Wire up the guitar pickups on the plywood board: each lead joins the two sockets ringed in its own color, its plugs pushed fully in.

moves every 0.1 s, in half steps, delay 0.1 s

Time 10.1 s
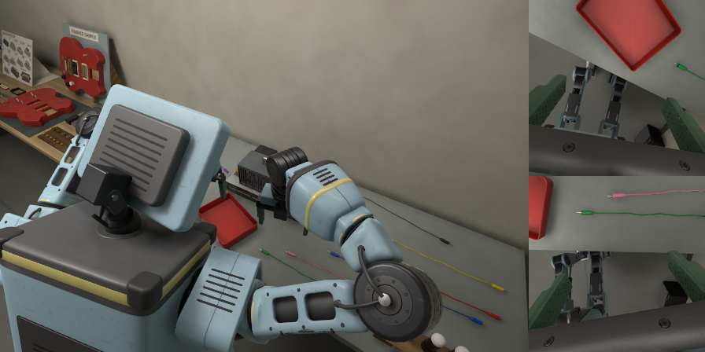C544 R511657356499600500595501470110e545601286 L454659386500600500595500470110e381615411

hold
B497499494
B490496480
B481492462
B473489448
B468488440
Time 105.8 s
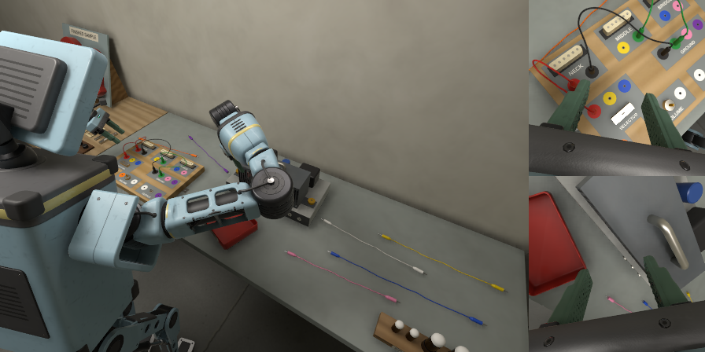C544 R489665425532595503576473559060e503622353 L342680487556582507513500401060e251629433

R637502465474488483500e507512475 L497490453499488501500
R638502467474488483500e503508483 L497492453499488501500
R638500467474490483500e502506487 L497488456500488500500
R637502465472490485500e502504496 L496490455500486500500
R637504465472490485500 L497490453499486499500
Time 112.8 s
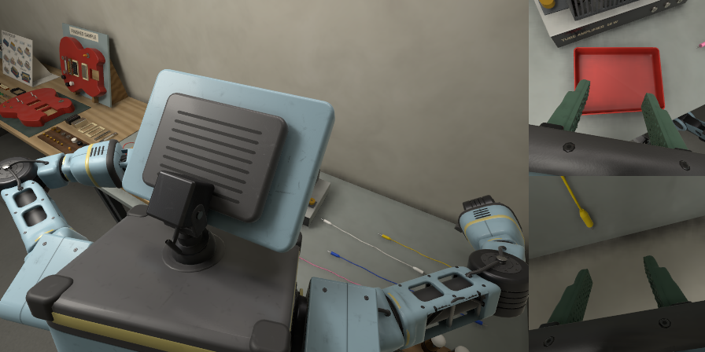C544 R683698349560571462553500585060e610635308 L448673403552582523540500409060e345624367

R500556500
R499532501
R499510501
hold
hold
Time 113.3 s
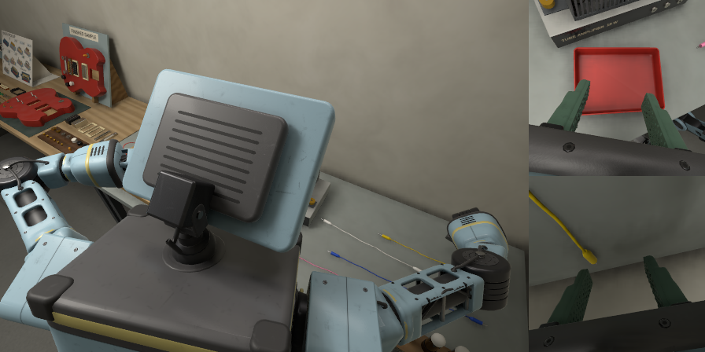C544 R683711350560571462553500585060e609641313 L448673403552582523540500409060e346624367

R499504493500500500462
R498508483
R497512476
R495514472
R495518469
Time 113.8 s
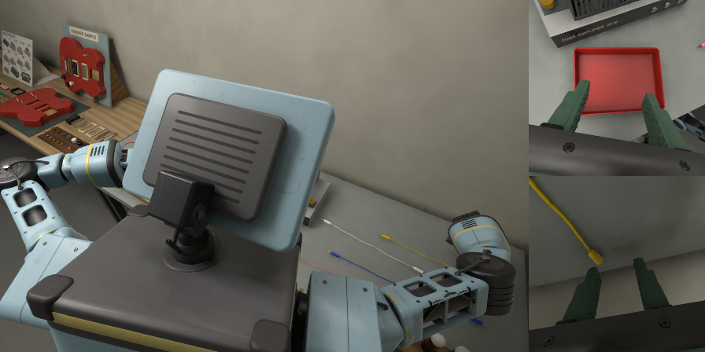C544 R683712347560571462553500585039e610640309 L448673403552582523540500409060e346624367

R498518469
R501522480
R503522492
R503522500e495504513
R503518500
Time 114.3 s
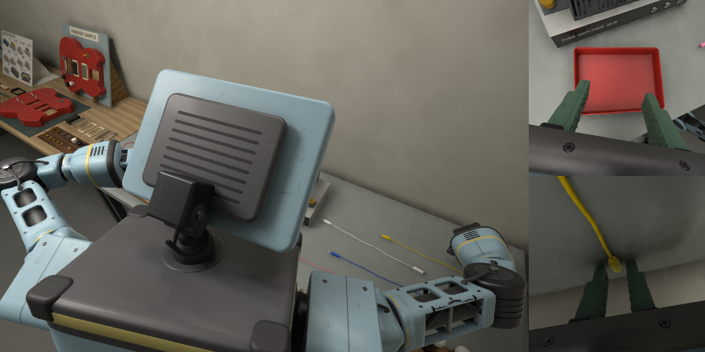C544 R682717340560571463553500585022e611641305 L448673403552582523540500409060e345624367

R503518500
R503518500501500501478
hold
hold
hold
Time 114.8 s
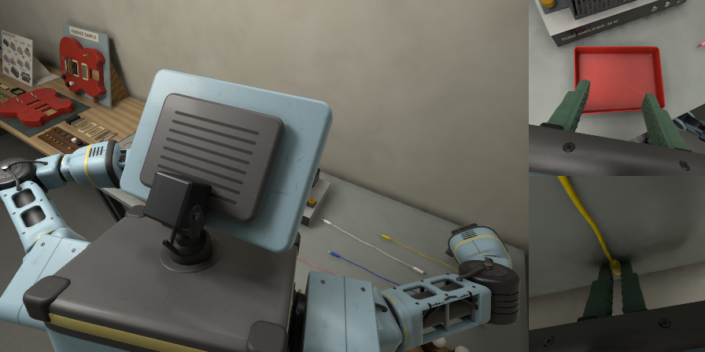C544 R682718339560570461554501584009e611641306 L448673403553582523540500409060e346624367

hold
hold
R504506502500500500500
hold
hold
